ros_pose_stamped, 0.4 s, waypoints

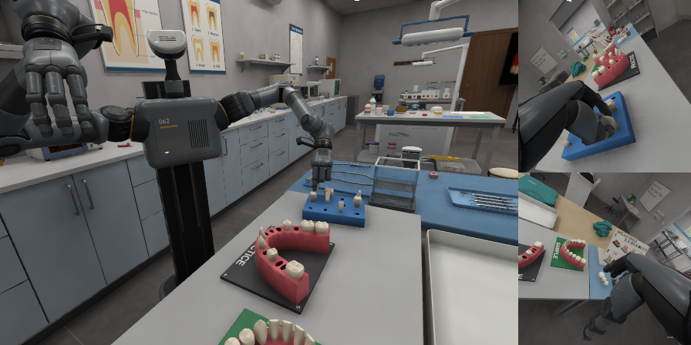R 547 -260 365, 0 0 -100, 100 0 0, 96, tips 17 -13 122, 29 106 123, 6 107 125, -18 107 121. L 458 350 70, 14 -18 -97, -77 60 -22, 5, tips 16 -31 124, 25 -60 125, 6 -44 74, -13 -40 66. Base. Camera 1055 -202 410, -83 45 -33, 49 87 -5
right_pose: {position: {x: 0.5471, y: -0.2603, z: 0.3654}, orientation: {x: -0.707, y: -0.707, z: 0.000, w: 0.000}}
right_gripper: {position: 0.0960}
right_thumb: {thumb_x: 0.0168, thumb_y: -0.0127, thumb_z: 0.1219}
right_index: {index_x: 0.0291, index_y: 0.1060, index_z: 0.1235}
right_middle: {middle_x: 0.0056, middle_y: 0.1070, middle_z: 0.1246}
right_ring: {ring_x: -0.0180, ring_y: 0.1068, ring_z: 0.1211}
left_pose: {position: {x: 0.4577, y: 0.3498, z: 0.0703}, orientation: {x: -0.435, y: 0.893, z: -0.113, w: 0.023}}
left_gripper: {position: 0.0048}
left_thumb: {thumb_x: 0.0163, thumb_y: -0.0305, thumb_z: 0.1235}
left_index: {index_x: 0.0246, index_y: -0.0597, index_z: 0.1247}
left_middle: {middle_x: 0.0056, middle_y: -0.0438, middle_z: 0.0739}
left_ring: {ring_x: -0.0131, ring_y: -0.0404, ring_z: 0.0658}
base: {forward: 0.0000, left: 0.0000, turn_left: 0.000}

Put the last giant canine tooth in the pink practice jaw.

right_pose: {position: {x: 0.5472, y: -0.2602, z: 0.3654}, orientation: {x: -0.707, y: -0.707, z: 0.000, w: 0.000}}
left_pose: {position: {x: 0.4585, y: 0.3480, z: 0.0882}, orientation: {x: -0.435, y: 0.893, z: -0.113, w: 0.023}}
left_gripper: {position: 0.0000}
left_thumb: {thumb_x: 0.0183, thumb_y: -0.0405, thumb_z: 0.1205}
left_index: {index_x: 0.0236, index_y: -0.0495, index_z: 0.1215}
left_middle: {middle_x: 0.0056, middle_y: -0.0439, middle_z: 0.0693}
left_ring: {ring_x: -0.0132, ring_y: -0.0404, ring_z: 0.0615}
